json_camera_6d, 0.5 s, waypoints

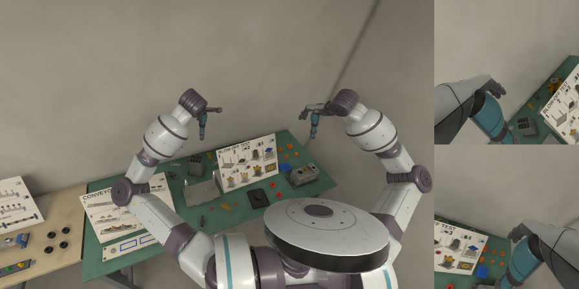R 464 -96 1017, -1 68 73, -7 -73 68, 119, tips 21 -14 152, 30 130 154, 6 130 155. L -77 -88 977, -1 68 73, 7 73 -68, 119, tips 22 14 152, 30 -130 154, 6 -130 154. Base. Camera 2012, 1 -68 -73
{"right": {"position": [0.464, -0.096, 1.017], "rotation": [-0.997, 0.044, -0.059, -0.072, -0.729, 0.681], "gripper": 0.119, "thumb": [0.021, -0.014, 0.152], "index": [0.030, 0.130, 0.154], "middle": [0.006, 0.130, 0.155]}, "left": {"position": [-0.077, -0.088, 0.977], "rotation": [0.998, -0.047, 0.052, 0.069, 0.729, -0.681], "gripper": 0.119, "thumb": [0.022, 0.014, 0.152], "index": [0.030, -0.130, 0.154], "middle": [0.006, -0.130, 0.154]}, "base": [0.000, 0.000, 0.000]}

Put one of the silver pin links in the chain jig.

{"right": {"position": [0.463, -0.096, 1.017], "rotation": [-0.997, 0.044, -0.057, -0.071, -0.729, 0.681], "gripper": 0.119, "thumb": [0.021, -0.014, 0.152], "index": [0.030, 0.130, 0.154], "middle": [0.006, 0.130, 0.155]}, "left": {"position": [-0.078, -0.088, 0.977], "rotation": [0.997, -0.045, 0.058, 0.072, 0.728, -0.682], "gripper": 0.119, "thumb": [0.022, 0.014, 0.152], "index": [0.030, -0.130, 0.154], "middle": [0.006, -0.130, 0.154]}, "base": [0.031, -0.077, -0.073]}
